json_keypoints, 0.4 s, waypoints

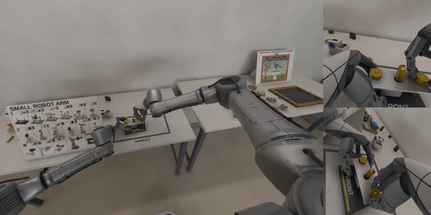R 685 9 75, 1 -1 -100, 69 73 0, 21, tips 15 31 135, 26 68 136, 7 69 136, -11 43 71. L 681 100 30, 26 -62 -74, -94 -34 -5, 55, tips 13 -18 134, 25 -90 135, 7 -89 135, -11 -44 70. Base. Camera 136 -17 637, 74 -15 -66, -20 -98 0
{"right": {"points": [684.0, 9.8, 195.0, 670.8, -6.1, 75.0, 698.9, 23.7, 74.9], "thumb": [15.3, 31.3, 134.5], "index": [26.0, 67.8, 135.5], "middle": [6.6, 69.0, 135.6], "ring": [-10.6, 43.4, 71.1]}, "left": {"points": [649.6, 175.3, 118.6, 646.1, 87.6, 28.6, 716.6, 113.2, 32.2], "thumb": [13.3, -18.0, 133.7], "index": [25.4, -90.1, 135.4], "middle": [7.4, -88.6, 134.8], "ring": [-10.6, -43.8, 70.2]}, "base": [0.0, 0.0, 0.000]}

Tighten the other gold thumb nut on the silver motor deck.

{"right": {"points": [685.6, 8.3, 193.1, 674.9, 2.7, 73.1, 694.8, 14.2, 73.0], "thumb": [17.3, 48.8, 129.3], "index": [24.1, 60.8, 133.0], "middle": [6.6, 61.9, 132.5], "ring": [-10.6, 43.5, 68.2]}, "left": {"points": [649.0, 174.5, 110.4, 642.5, 86.4, 19.5, 719.3, 114.4, 23.7], "thumb": [12.4, -12.4, 134.3], "index": [25.4, -90.3, 135.4], "middle": [7.2, -90.6, 135.1], "ring": [-10.5, -43.8, 69.4]}, "base": [0.1, 0.0, 0.000]}
